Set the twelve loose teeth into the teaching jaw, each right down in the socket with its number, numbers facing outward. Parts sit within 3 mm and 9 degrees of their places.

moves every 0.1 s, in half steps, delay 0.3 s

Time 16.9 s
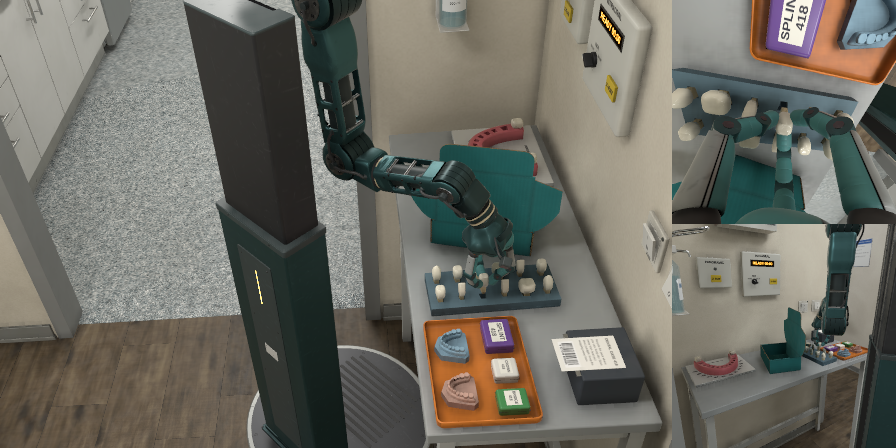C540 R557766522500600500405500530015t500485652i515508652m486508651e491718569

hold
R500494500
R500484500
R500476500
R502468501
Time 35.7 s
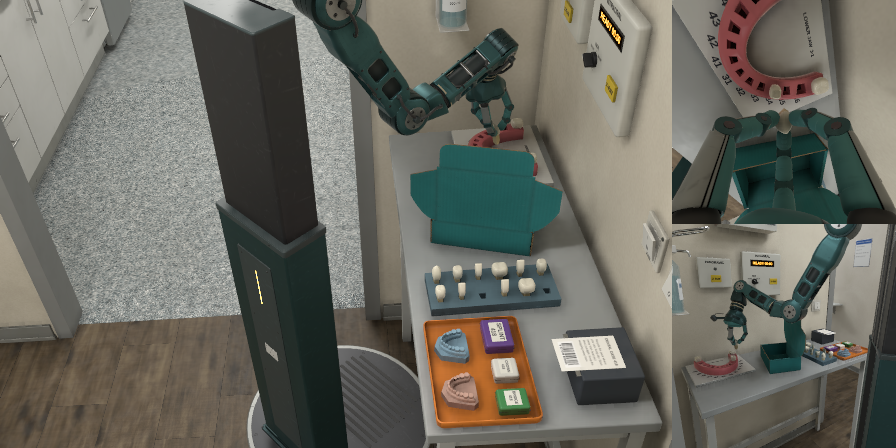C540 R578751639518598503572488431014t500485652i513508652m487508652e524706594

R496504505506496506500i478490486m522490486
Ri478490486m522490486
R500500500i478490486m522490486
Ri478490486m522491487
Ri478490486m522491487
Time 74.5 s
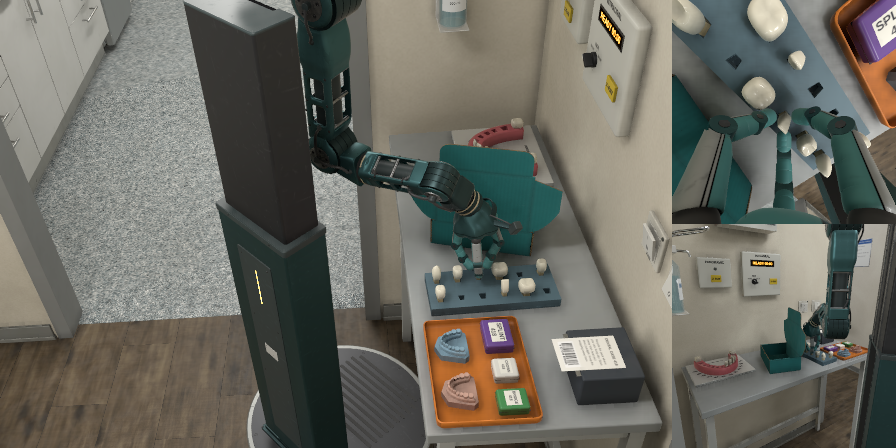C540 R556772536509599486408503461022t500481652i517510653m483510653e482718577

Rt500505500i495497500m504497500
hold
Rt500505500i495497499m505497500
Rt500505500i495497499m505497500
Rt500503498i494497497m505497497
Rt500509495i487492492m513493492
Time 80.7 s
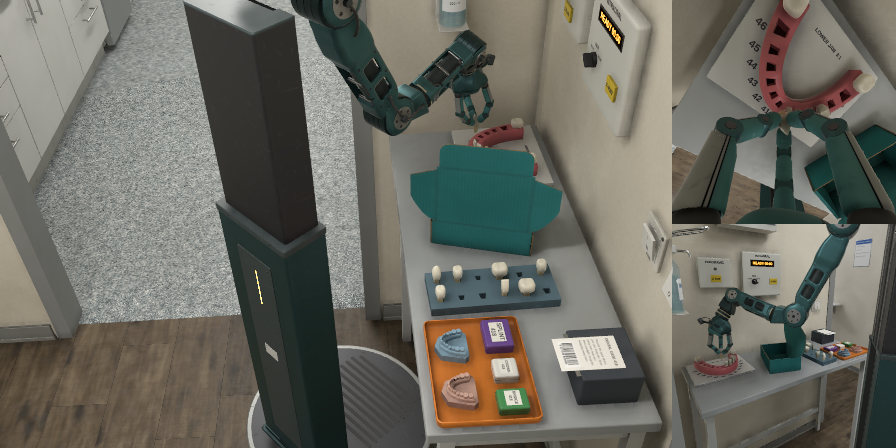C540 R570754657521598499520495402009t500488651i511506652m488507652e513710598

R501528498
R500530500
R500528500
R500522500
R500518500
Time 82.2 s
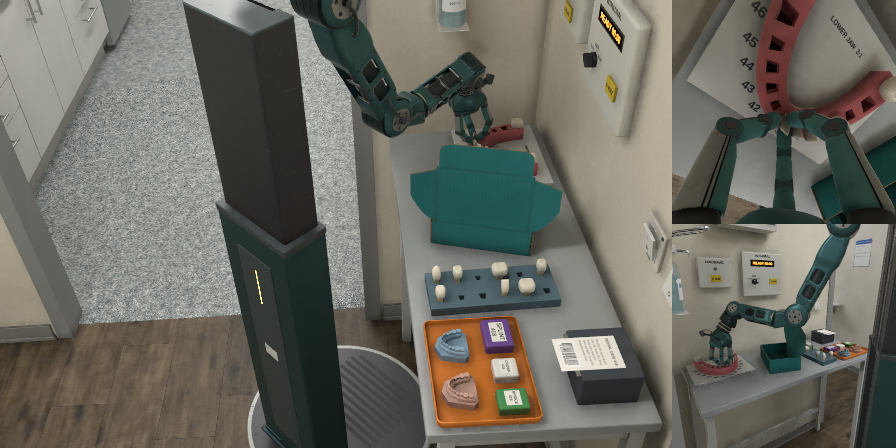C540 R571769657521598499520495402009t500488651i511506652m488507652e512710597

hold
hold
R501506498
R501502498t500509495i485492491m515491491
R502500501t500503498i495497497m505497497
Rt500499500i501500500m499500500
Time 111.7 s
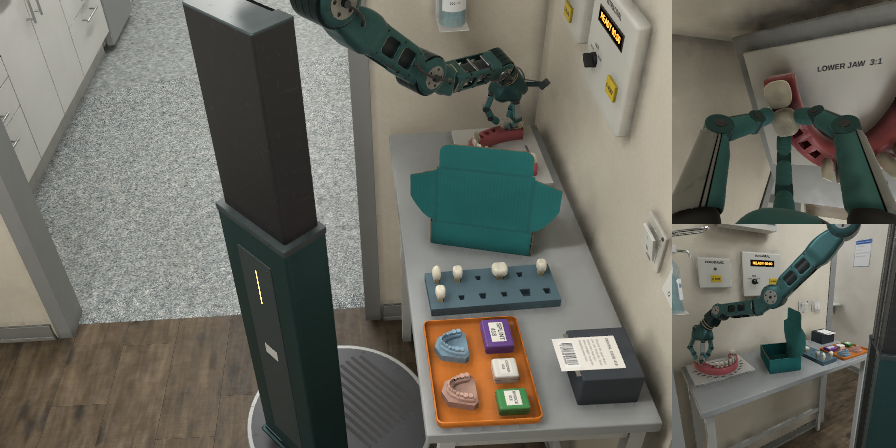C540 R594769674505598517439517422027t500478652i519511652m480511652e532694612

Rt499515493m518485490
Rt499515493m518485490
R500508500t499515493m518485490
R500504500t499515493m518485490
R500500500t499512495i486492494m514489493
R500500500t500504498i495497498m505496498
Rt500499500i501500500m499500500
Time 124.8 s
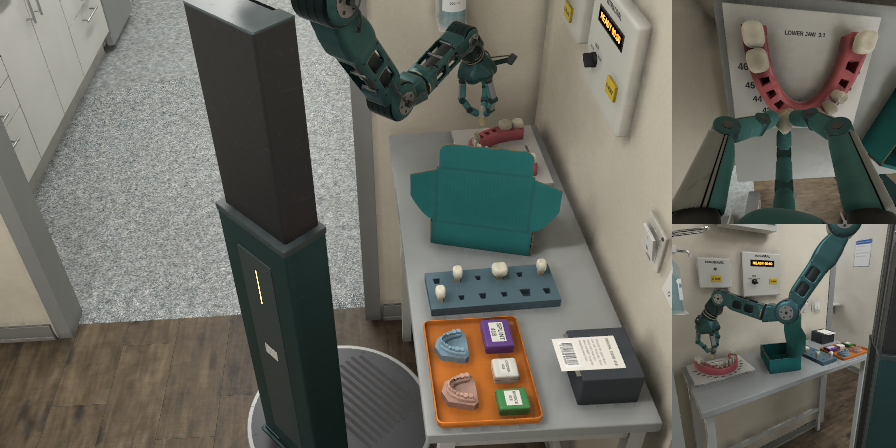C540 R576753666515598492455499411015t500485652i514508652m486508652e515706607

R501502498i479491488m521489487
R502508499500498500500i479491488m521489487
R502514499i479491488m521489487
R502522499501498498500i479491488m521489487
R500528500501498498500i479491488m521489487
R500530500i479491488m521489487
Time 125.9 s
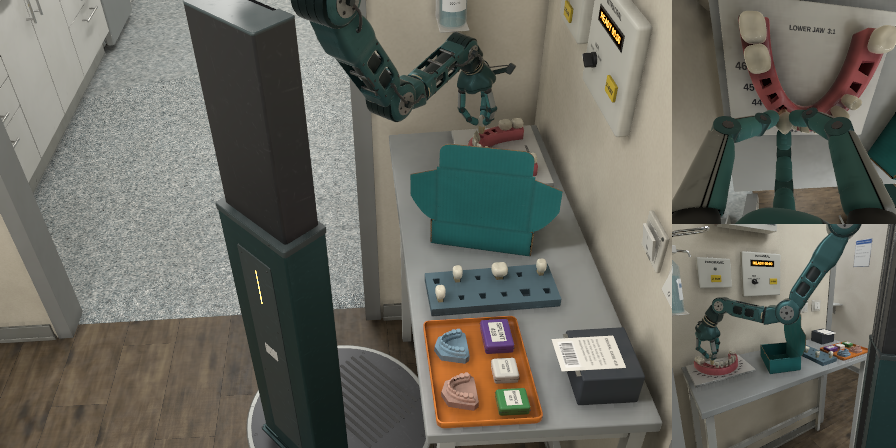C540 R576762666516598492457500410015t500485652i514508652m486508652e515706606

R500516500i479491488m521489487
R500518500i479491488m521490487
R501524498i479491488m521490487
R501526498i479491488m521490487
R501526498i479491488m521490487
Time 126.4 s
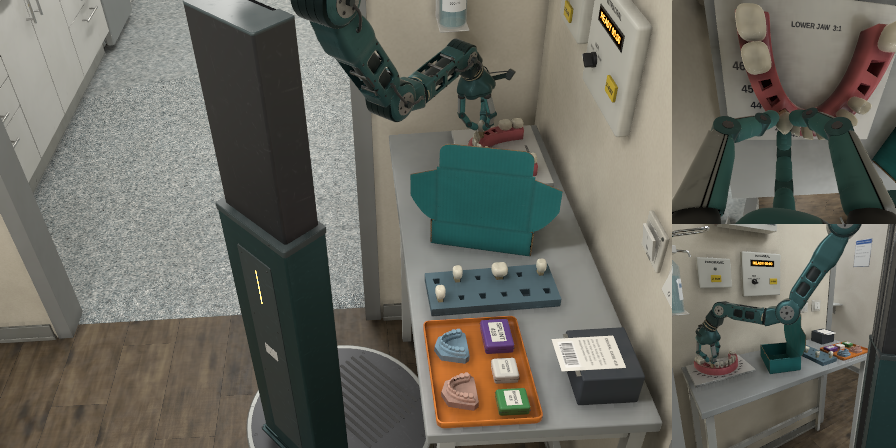C540 R576765666517598493457500410015t500485652i514508652m486508652e515706606

R500524500i479491488m521490487
R500520500i479491488m521490487
R501514498i479491488m521490487
R501512498i479491488m521490487
Ri479491488m521490487
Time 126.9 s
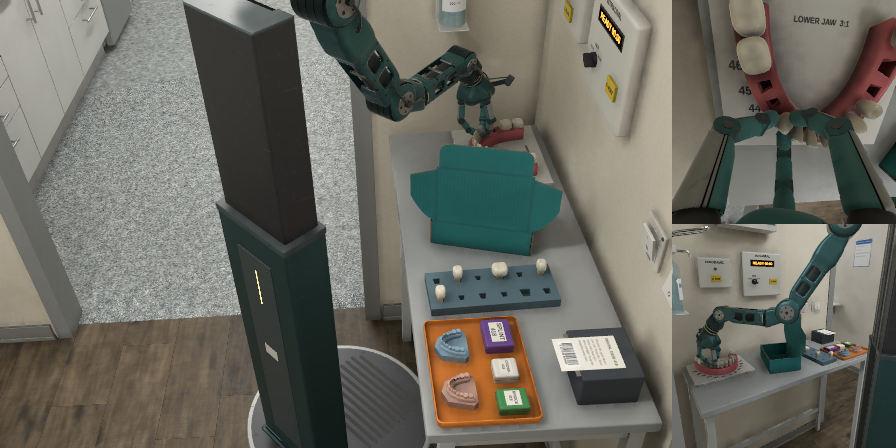C540 R576770666517598492457500410015t500485652i514508652m486508652e515706606

Ri479491488m521490487
Ri479491488m521490487
R501510498i479491488m521490487
R501506498i479491488m521490487
R501502498t500510495i484493491m516492491
Rt500504499i494498498m506497498
Rt500499500i501500500m499500500
R501502498t500499500
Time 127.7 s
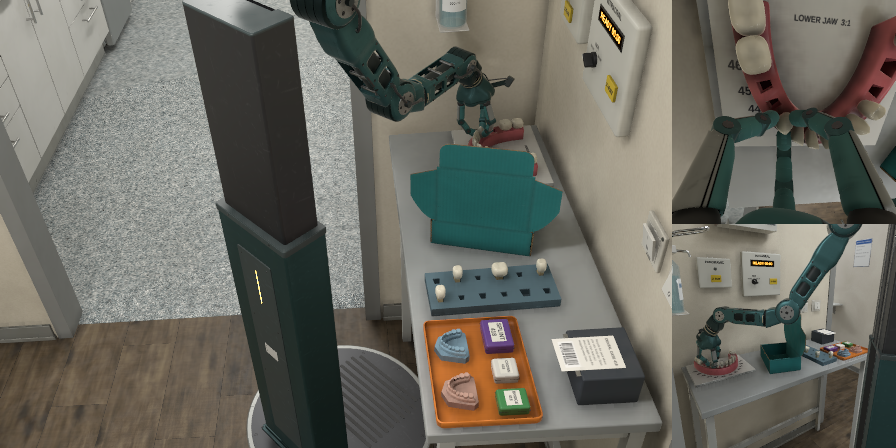C540 R576770666517598492457500410015t500484652i513508652m486508652e515706606

Rt500498499i501501499m499501499
Rt500498500i502501500m498501500
Rt500498500i502501500
R500500500t500499500m499501500
R500498500
R500490500
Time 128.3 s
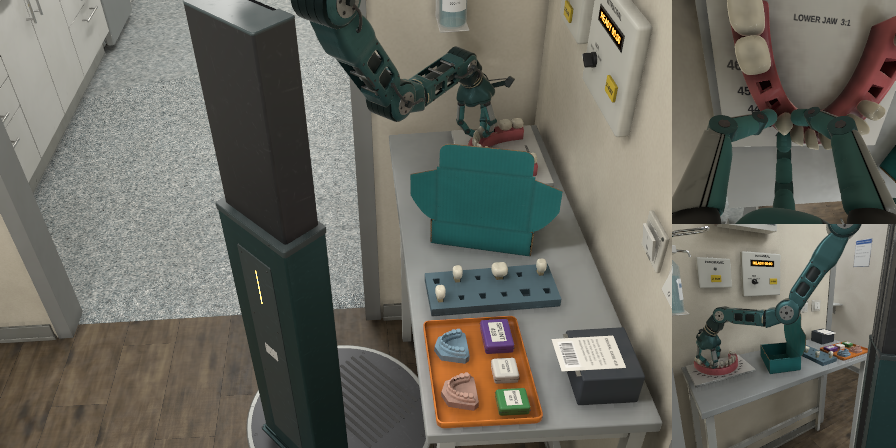C540 R576770666516598492457500410022t500481652i516510652m483510652e515706606

R500482500
R500472500
R501466498t500498500i502501500m498501500
R503460490501502498500t500497500i503502500
R506458479502504499500m498501500
R513454458507508496500
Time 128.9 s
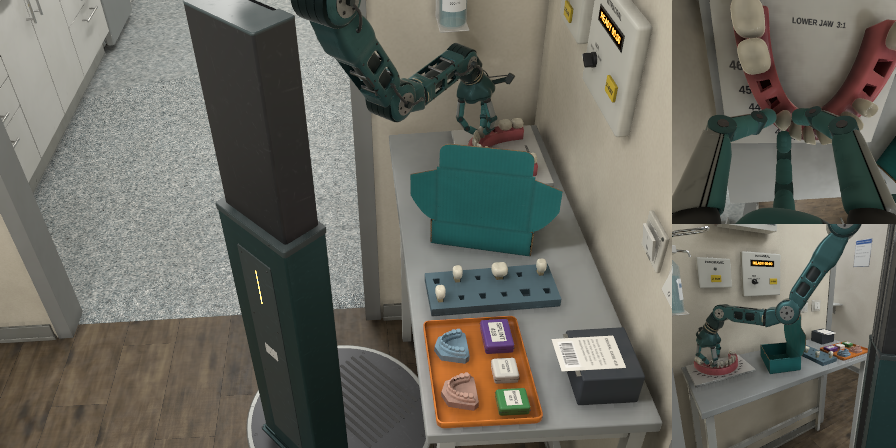C540 R576765666516598492457500410023t500480652i517510652m483510652e515707605

R520448435510512495500
R524440413511514491500t500499500
R526434401512518487500
R524432394515520484500m499500500
R525430391516522482500
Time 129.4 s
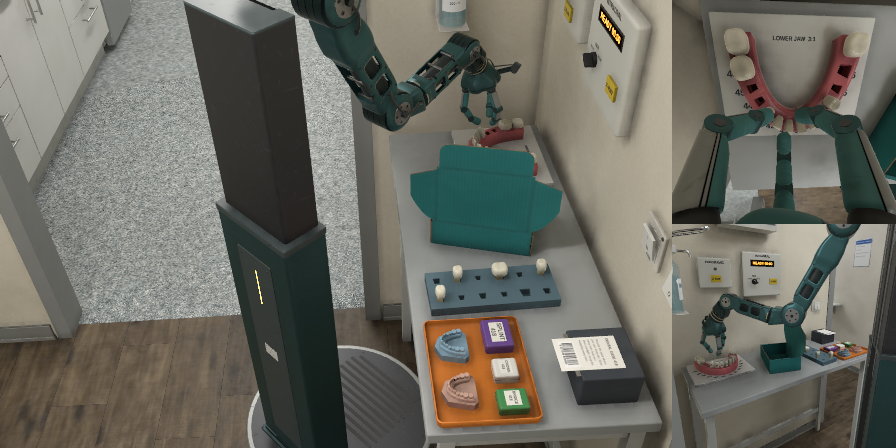C540 R580753655520598497451507413028t500478652i520511652m481511652e511711596

R526428389514522481500
R525428391514524481500
R523430390514526481500
R524432388515526479500
R524434388515528479500
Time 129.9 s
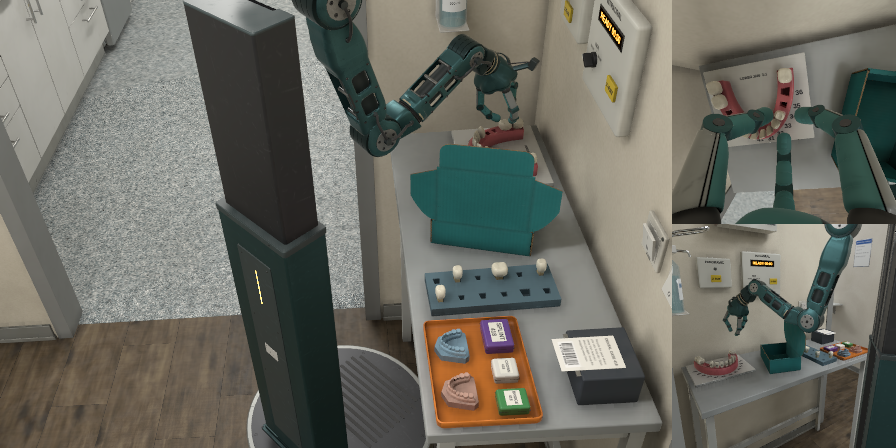C540 R587734627535594506439528426029t500477652i520511652m480512652e503716583

R526436387517530480500
R526440387518532482500
R527446383520532483500
R530452382524532484500
R530460380527534485500
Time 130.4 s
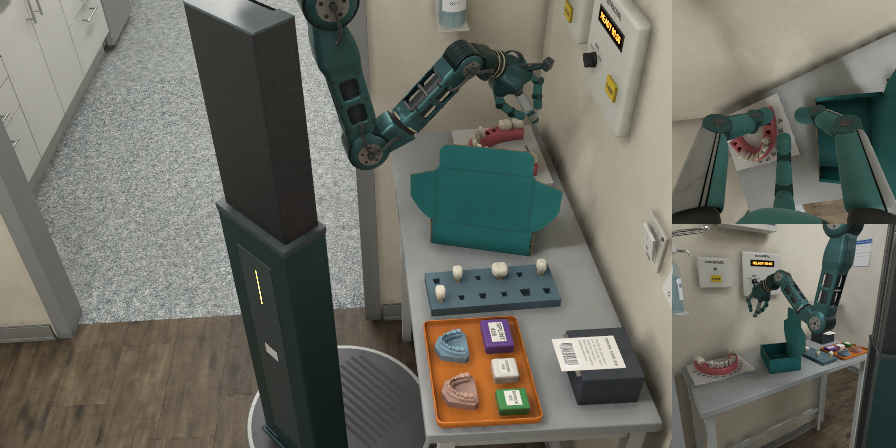C540 R593716598553584509430549449030t500477652i520511652m480512652e499717575

R532472376533534489500
R530484373536532492500
R528498375539530497500
R523516375541530502500
R517544384539528510500
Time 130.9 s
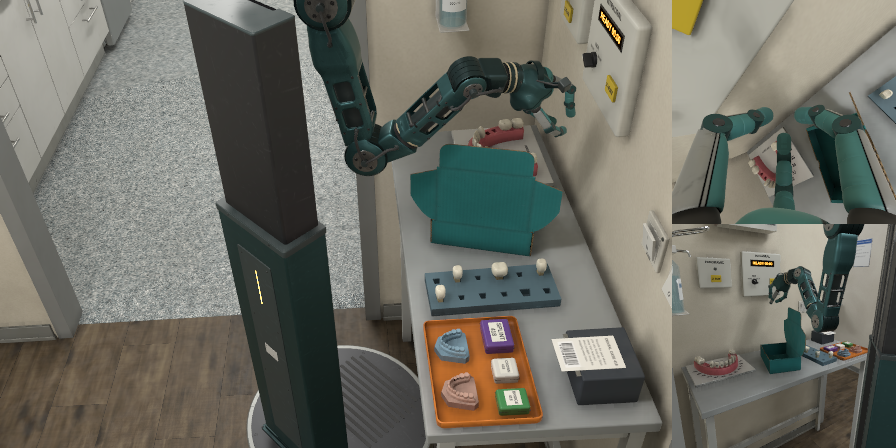C540 R602705566565575512427566486030t500477652i520511652m480512652e503716569

R507570395533522514500
R489598428519514520500
R475614457503506526500
R465624485486498527500
R461622503475490526500
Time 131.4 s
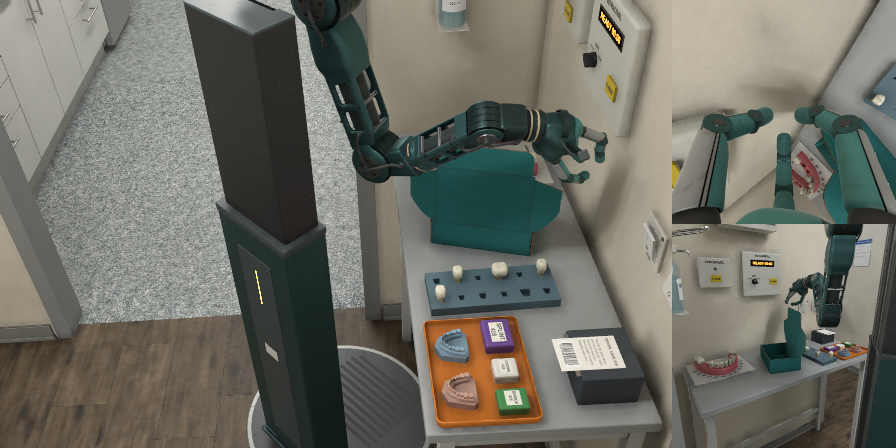C540 R606716536564574522423559525030t500477652i520511652m480512652e506714560

R459618517471484527500
R461606519470482524500
R467586519473482519500
R474566517476484516500
R482544511484488512500
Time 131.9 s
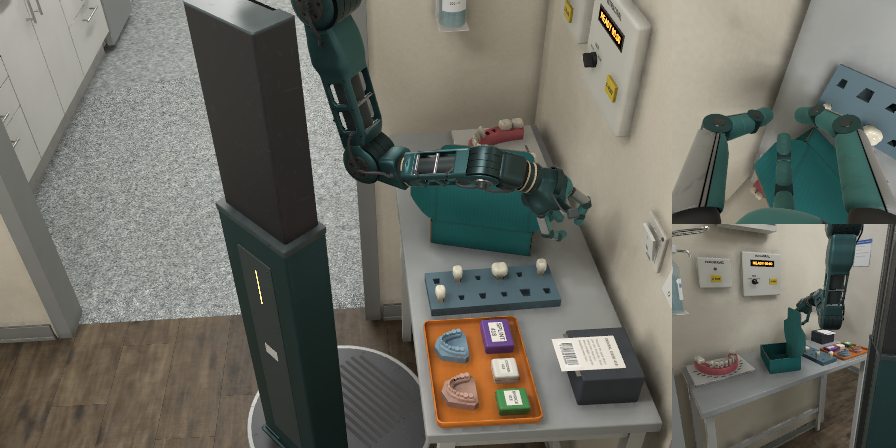C540 R596748534543589512410542512030t500477652i520511652m480512652e500716565

R488528507491492508500
R495512503
R498504501
hold
hold
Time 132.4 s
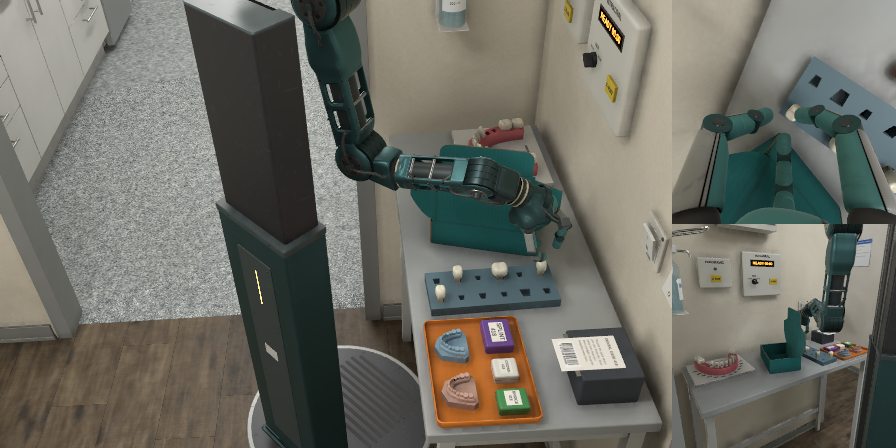C540 R590762537532595502405532495030t500477652i520511652m480512652e497717567

R500506500498500499500
R498516499
R498526501
R500530500501502498500
R500532500
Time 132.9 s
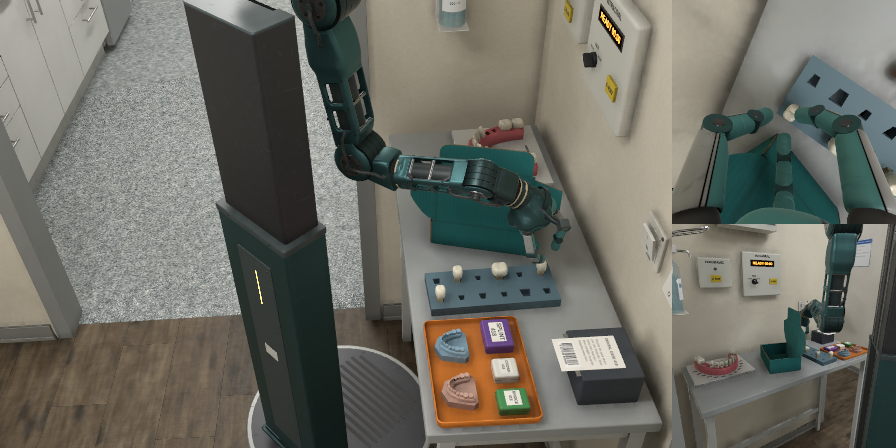C540 R590763537532595501406532495030t500477652i520511652m480512652e497717568

R500532500
R500524500
R500514500
R500506500
hold
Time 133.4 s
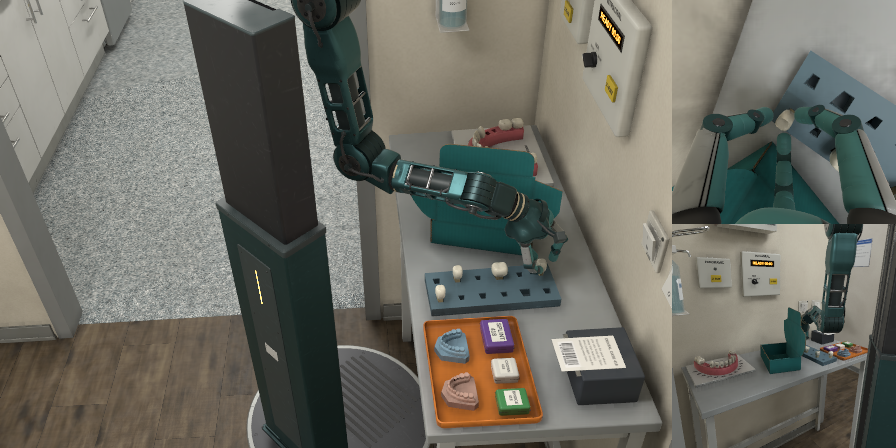C540 R589771537533594501406533496030t500477652i520511652m480512652e496717568

hold
Rt500502500i498499500m502499500
Rt500504500i496498500m504498500
hold
Rt500504500i496498500m504498500
Rt500504500i496498500m504498500
Ri496498500m504498500
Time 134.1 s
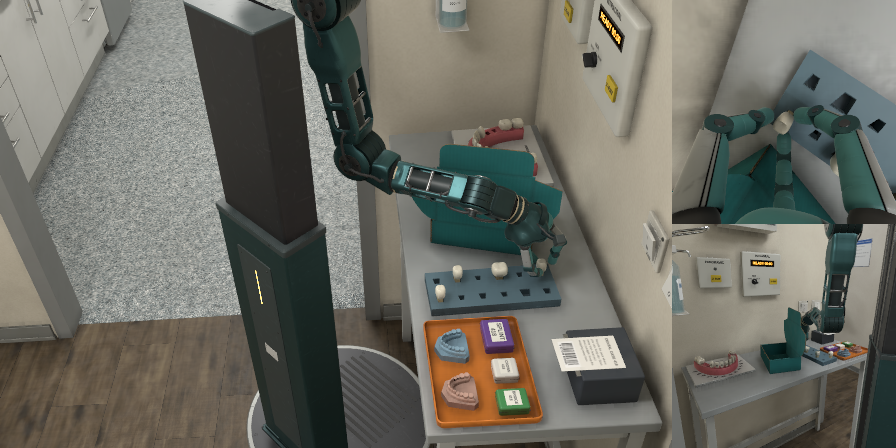C540 R590772537533594501406533496024t500480652i518510652m482510652e496717568

Rt500502499i496498498m504498498
Rt500508496i488493493m512493493
Rt500514492i482489488m519489488
Rt500515492i481489488m519489488
Rt500514493
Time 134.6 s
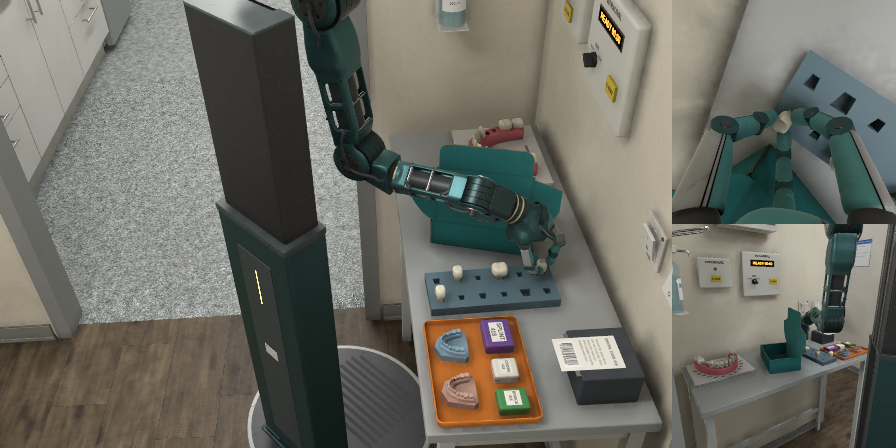C540 R589772537533594501406533496018t500482652i515509652m485509652e496717568

R500494500
R502488501
R500482500
R500476500
R500476500
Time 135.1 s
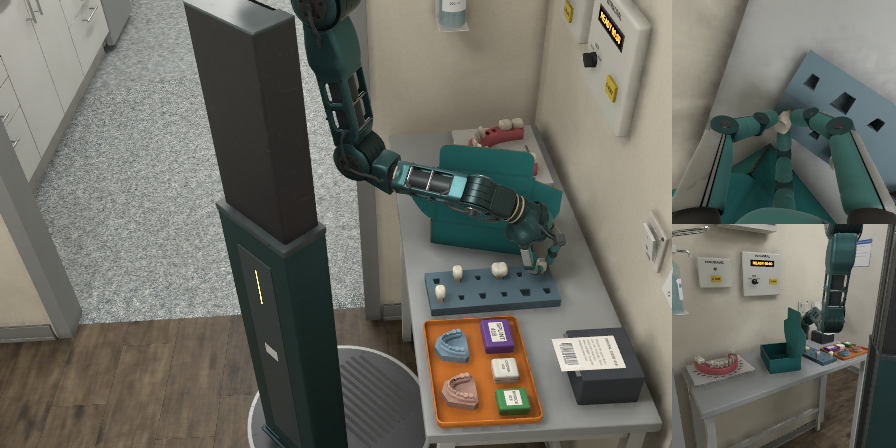C540 R589771537533594501406533496016t500483651i514508652m485508652e496717568

R500480500
R500486500
R500492500
hold
hold
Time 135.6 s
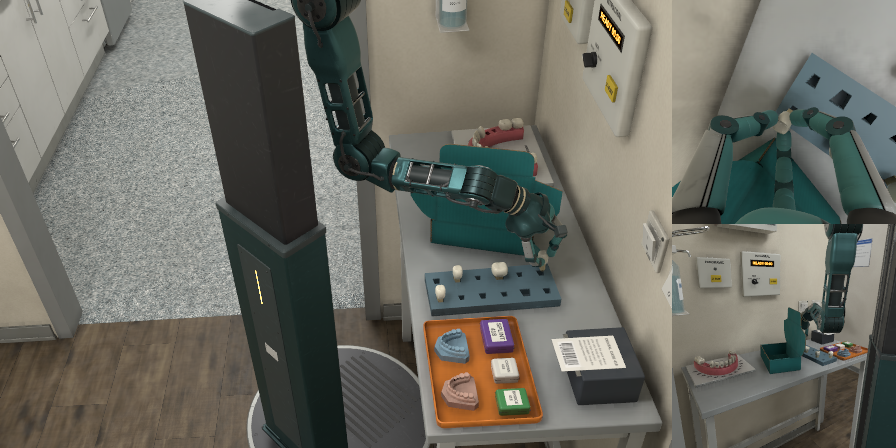C540 R589766537533594501406533496016t500483651i514508652m485508652e496717568

hold
R500492500
R500484500
R500474500
R500468500
R501458498498496499500
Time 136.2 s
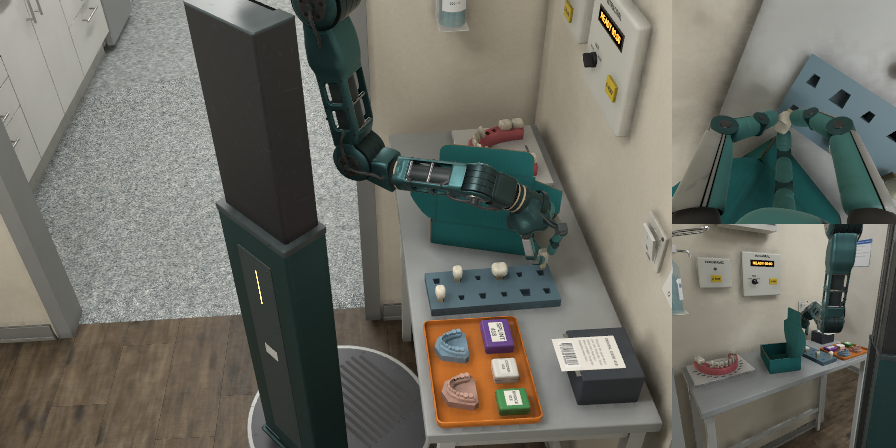C540 R590764537533594501406533496016t500483651i514508652m485508652e496717568

R502446499497494495500
R505426497497488491500
R507408496491482487500
R507388496484474483500
R506376500477468478500
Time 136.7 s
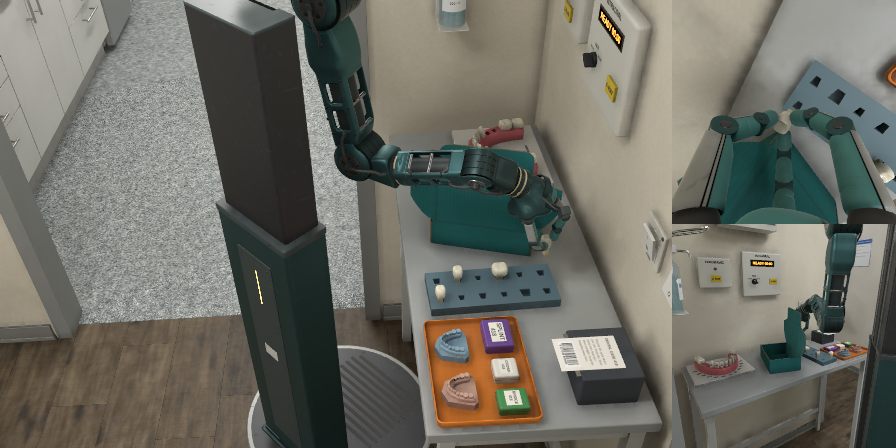C540 R590751537536593501407536491016t500483651i514508652m485508652e497717567

R506372506472464475500
R506372514466462473500
R507380533463462472500
R507390552460460473500
R505412579460458475500
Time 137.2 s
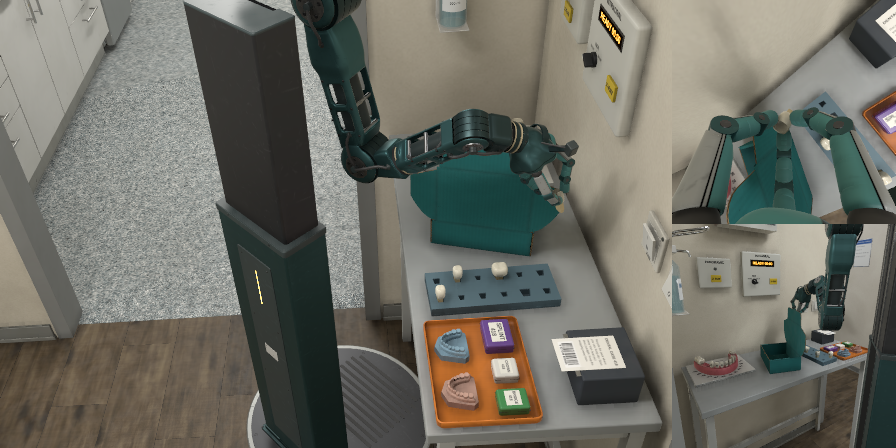C540 R592719538555583495424548457016t500483651i514508652m486508652e501716563

R503438601460456480500
R498476616460454486500
R492504621458452493500
R488530615454450501500
R484544606450448506500
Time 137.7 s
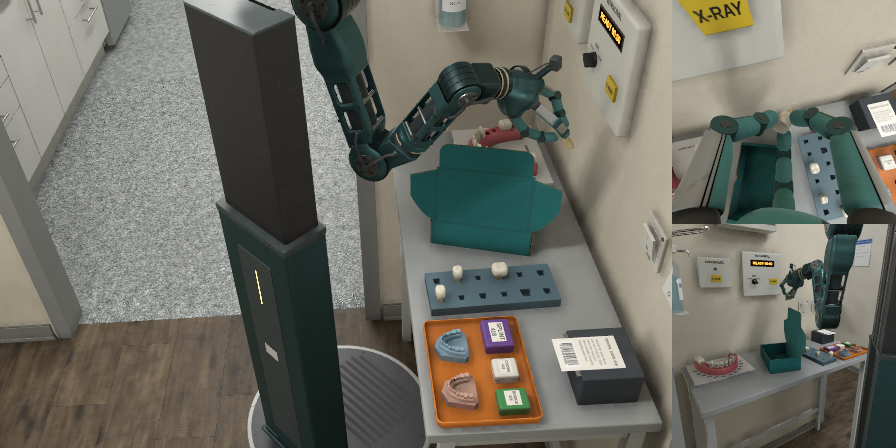C540 R594698559574567492458536417016t500483651i514508652m486508652e504716566

R485552596448448507500
R486556588444446506500
R488556580443442501500
R487554576444438500500
R489550570446436498500
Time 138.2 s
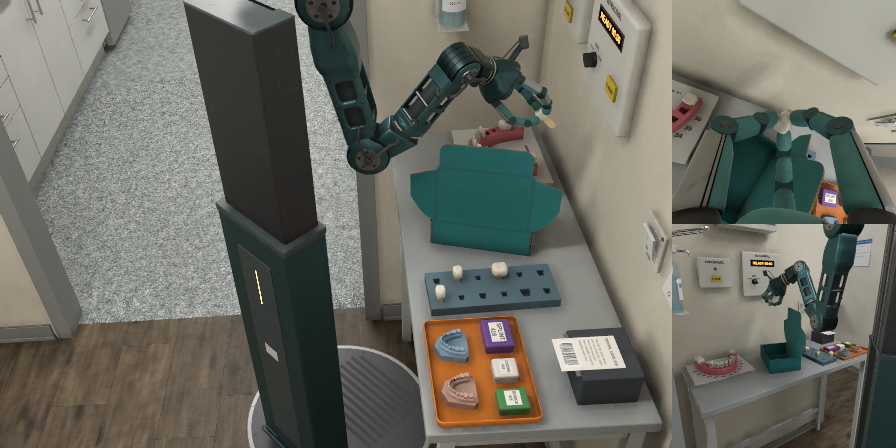C540 R590710587575566495501491400016t500483651i514508652m486508652e501717573

R490548566447436494500
R491546564449434491500
R491544562451432489500
R492542560454428488500
R493540558454426486500
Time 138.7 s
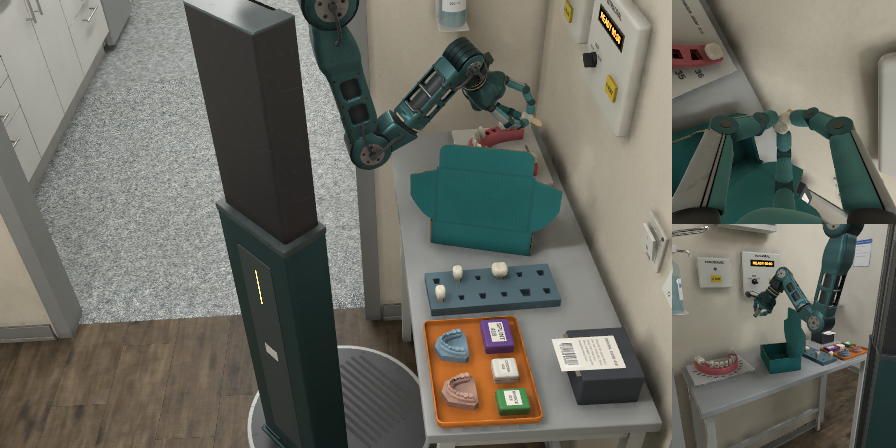C540 R587723605578563506550445433016t500483651i514508652m486508652e500717578

R493536556457426483500
R496534555460426481500
R494532553462424482500
R495530551462424480500
R495526551463422478500
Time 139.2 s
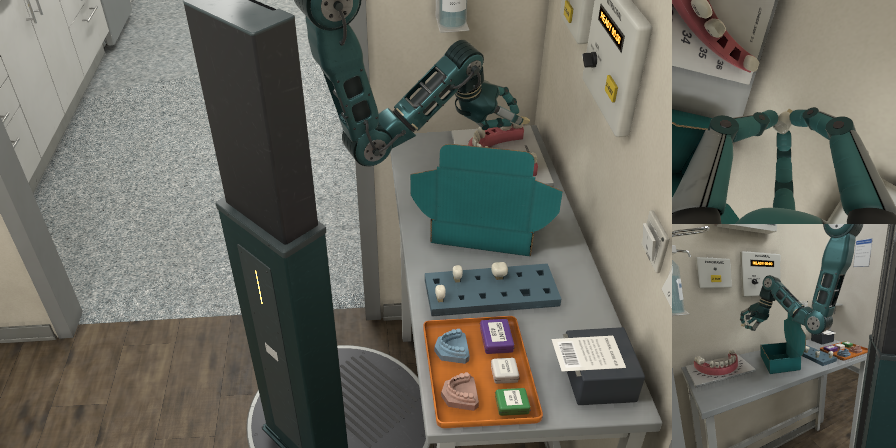C540 R586733621574559532562422501016t500483651i514508652m486508652e501716580

R496524549465422479500
R496522549465422477500
R496522547466424475500
R497520545466422473500
R495516543466422473500
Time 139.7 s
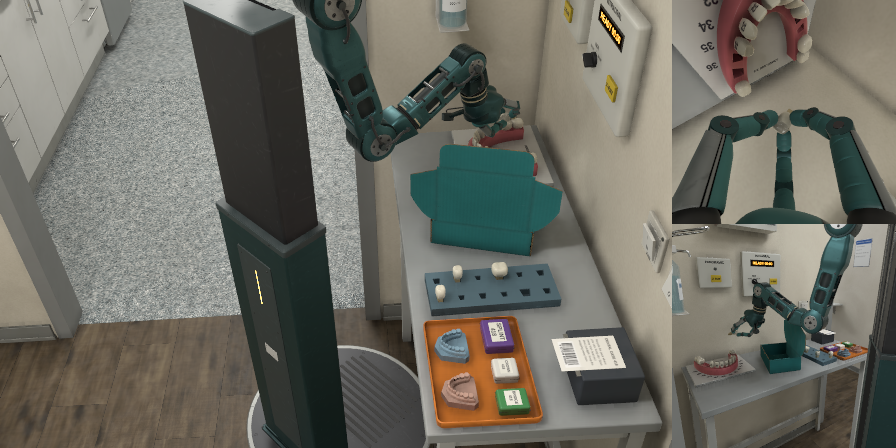C540 R584740635553562557524424560016t500483651i514508652m486508652e504716584

R495516543466424473500
R495514543465424471500
R497514539465426471500
R497510539465426471500
R497510539464426468500
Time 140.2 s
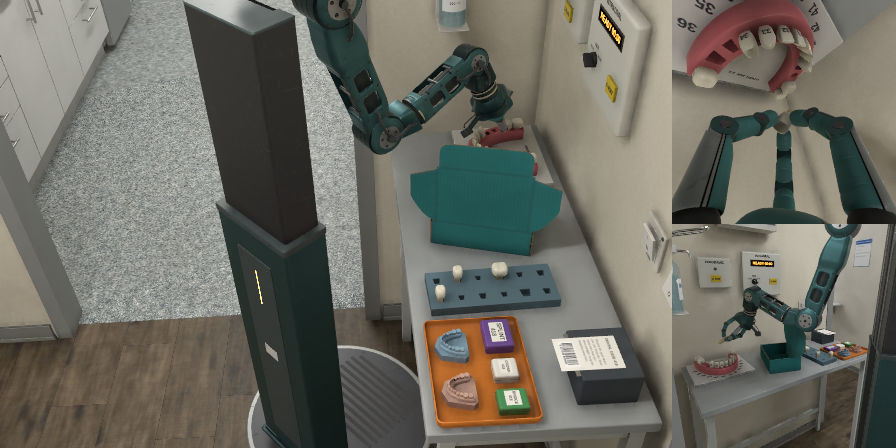C540 R582745647525572565457449574016t500483651i514508652m486508652e507714588

R497510539464426466500
R497514537462428467500
R497514537462430467500
R495514536461430465500
R494514534461430463500
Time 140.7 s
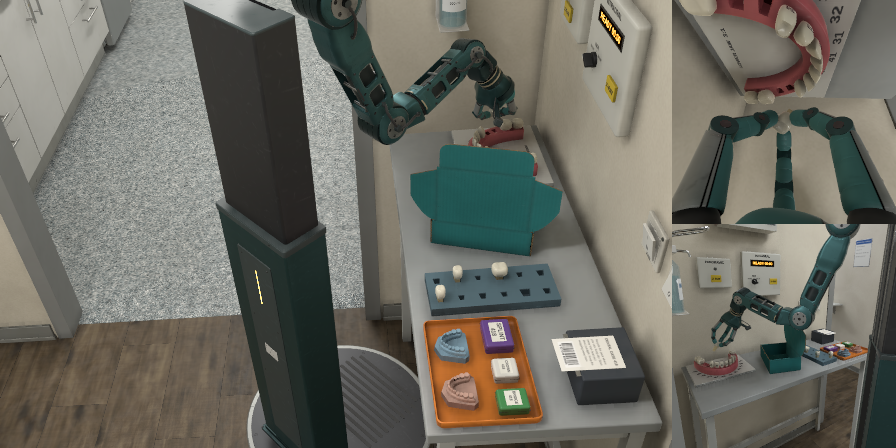C540 R581749657509587549408489537016t500483651i514508652m486508652e510712594

R494512534461434463500
R494510532464440466500
R498508529469450472500
R500504521476462476500
R500502515484474483500
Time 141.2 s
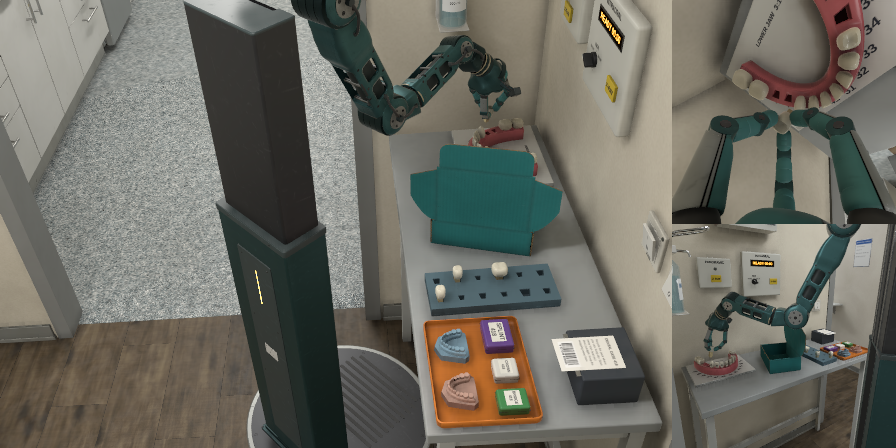C540 R580753665517596522406522475016t500483651i514508652m486508652e510710600

R500502508493484489500
R499500504497492495500
hold
hold
hold
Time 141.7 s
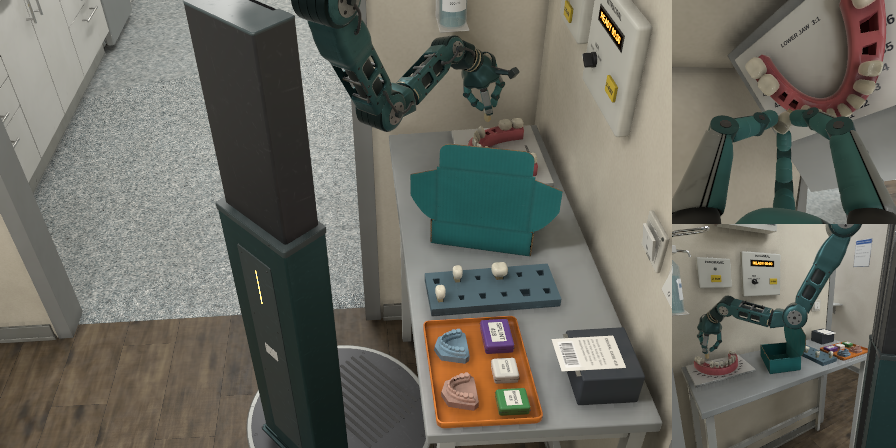C540 R580753669526596514418530452016t500483651i514508652m486508652e509710602

R502506499
R502514499500502500500
R502524499
R502528501
R502530501
R502528501
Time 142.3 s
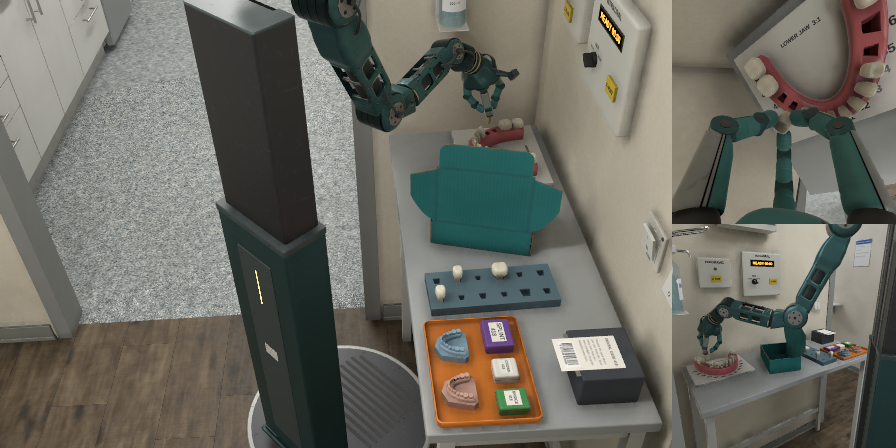C540 R581756669526596514417530452016t500483651i514508652m486508652e509710602

R500522500
R500516500
R500514500
R500514500
R500516500
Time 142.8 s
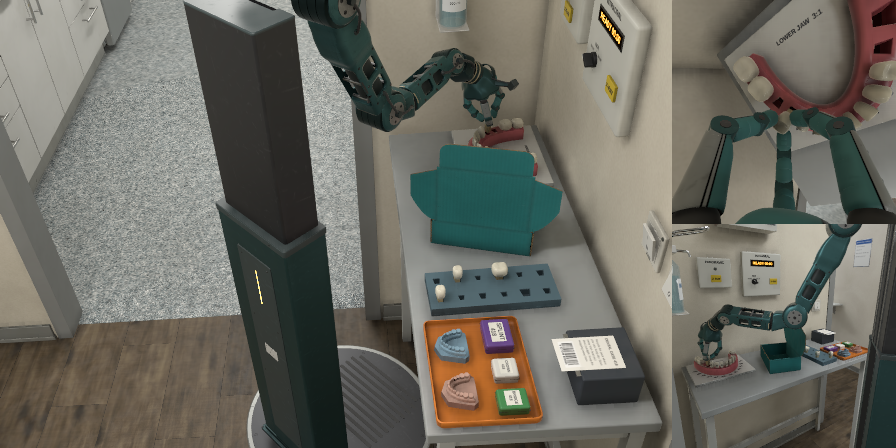C540 R581763669526596514417530452016t500483651i514508652m486508652e509710602

R498518499
R498522499
R501526498499502502500
R500528500
R500526500
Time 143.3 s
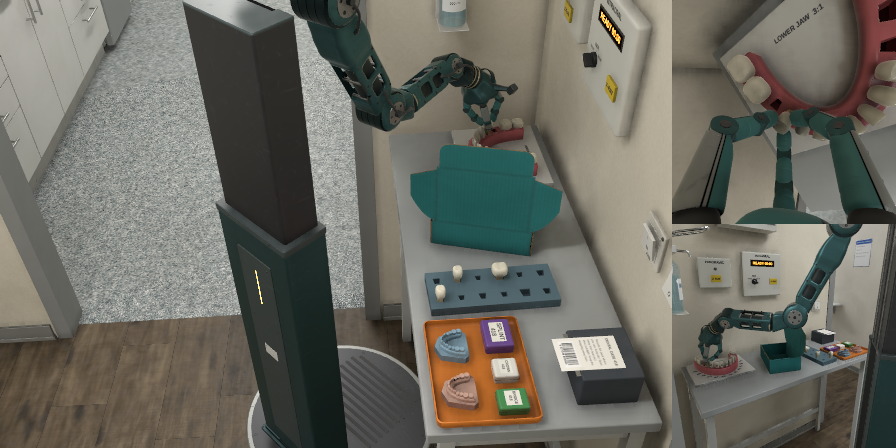C540 R581766669527595514417530452016t500483651i514508651m486508652e509710602

R500522500
R501516498
hold
hold
R500506500
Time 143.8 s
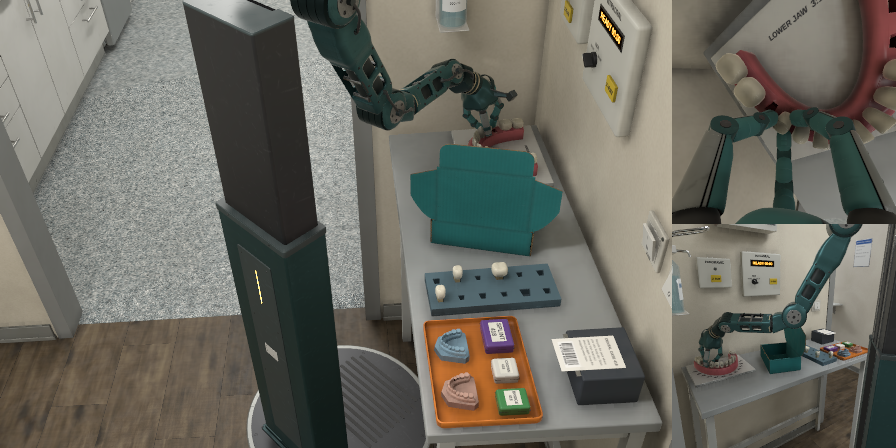C540 R581769669526595514417530453016t500483651i514508651m486508651e509709603

R500500500t500510496i486492493m514491492
Rt500503499i495497498m505497498
Rt500499500i501500500m499500500
hold
Rt500498499i501501499m499501499
hold
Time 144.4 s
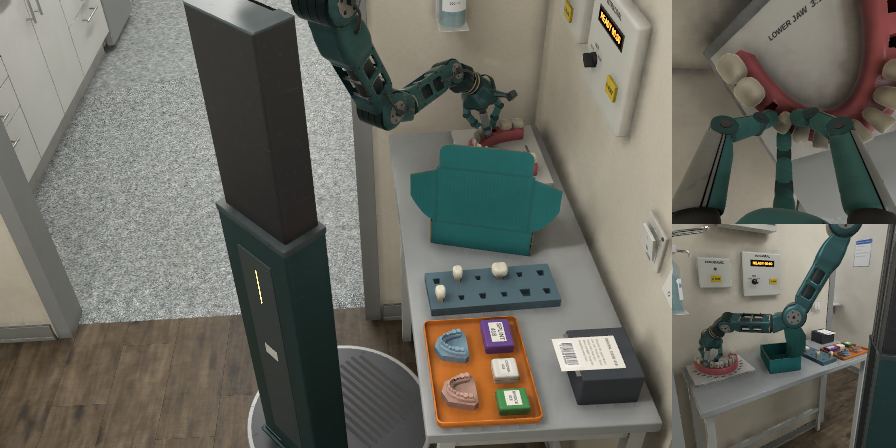C540 R581769669526596514417529453019t500482652i515509652m485509652e509710602

R500500500
R500492500
R500482500t500501500
R500470500
R501464498t500498501i503501501m498501501
R501460490496502499500t500497501i503502501m497502501
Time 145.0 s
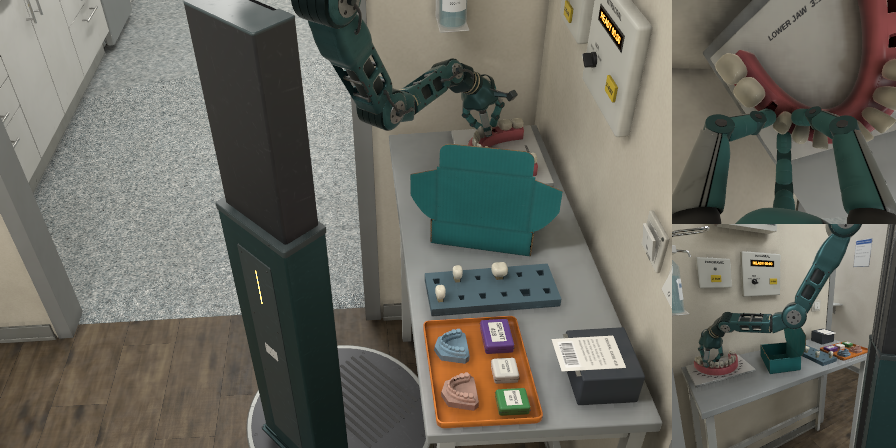C540 R581768669526596514417529453022t500480651i516509651m483510651e509710602

R503456478493504496500t500496501i503502501
R501448456486508492500
R501442435481514488500
R499434414477522485500i501501500m499501500
R499426399478530483500
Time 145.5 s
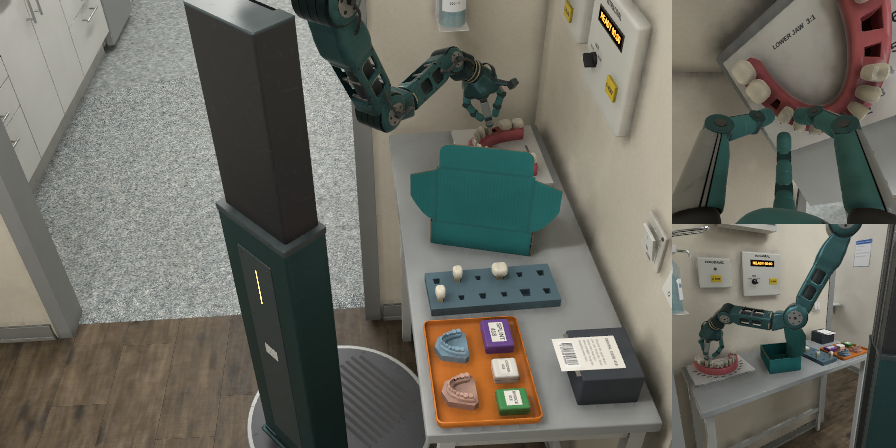C540 R581758665528595510416530454028t500478652i519511652m481511652e507711600

R496422390482536484500
R496422390486538485500
R496424388492542485500
R494424389496544484500
R492424389499548483500
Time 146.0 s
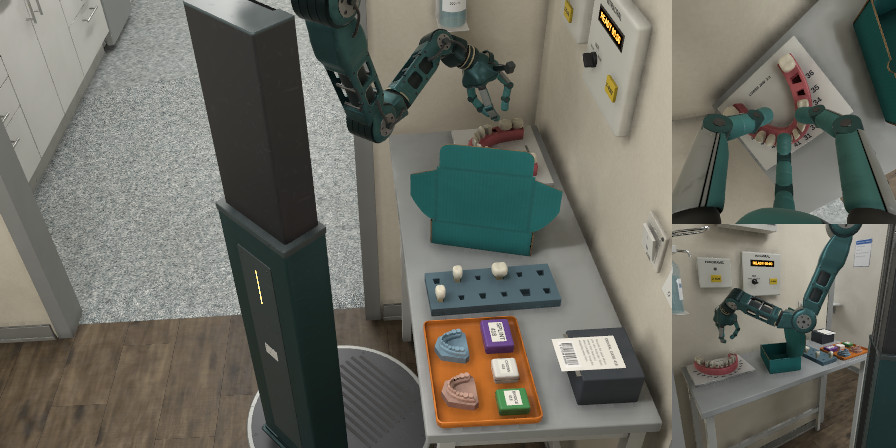C540 R581739640540590486411535469030t500477652i520512652m480512652e502714594

R492426389503550482500
R490428388508552480500
R490430388511552478500
R489434386513554477500
R487438385516556476500
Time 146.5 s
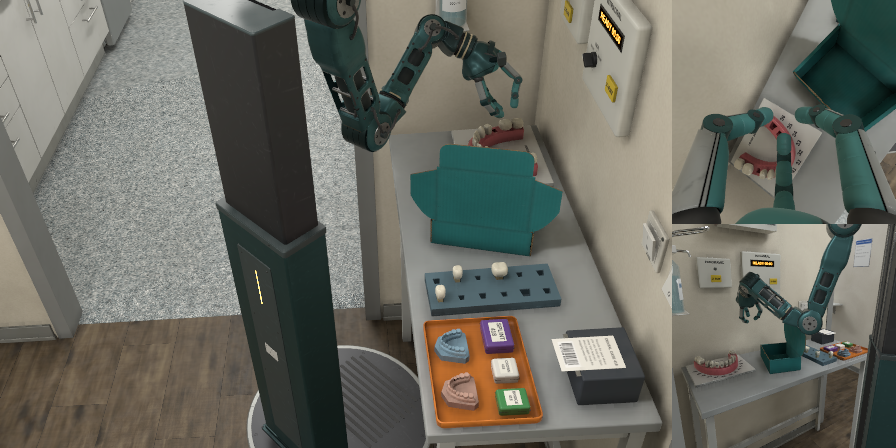C540 R579719611544585469412548507030t500477652i520512652m480512652e501715589

R485446385518556474500
R481452383521556473500
R478464380521558473500
R475478377520558475500
R471506376518552482500
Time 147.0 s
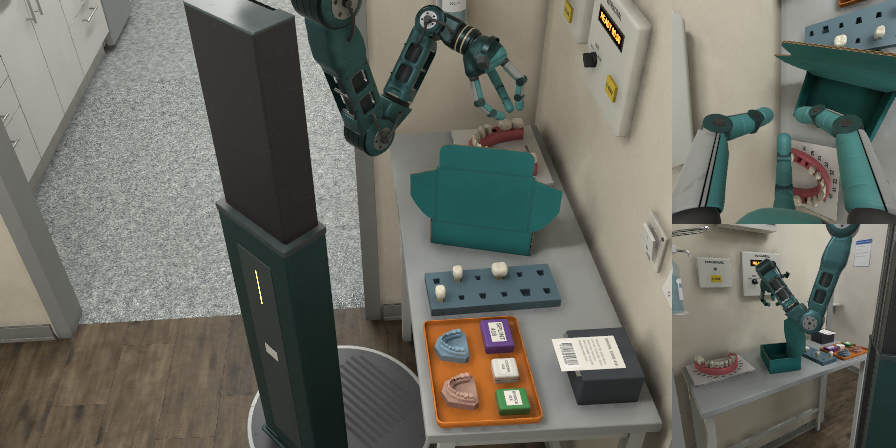C540 R575703581544581461438559552030t500477652i520512652m480512652e503715586

R464532378520548489500
R460560392521538498500
R457584407521524506500
R455604430523510515500
R455616449523498522500
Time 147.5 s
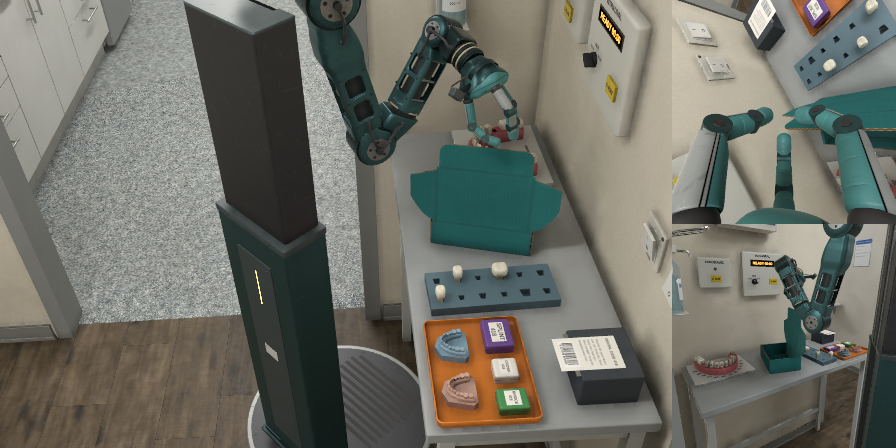C540 R567704549538582458480552583030t500477652i520512652m480512652e499717577

R458622466524488524500
R460624480525482522500
R464622489526482516500
R464616495526484510500
R469596499524490505500
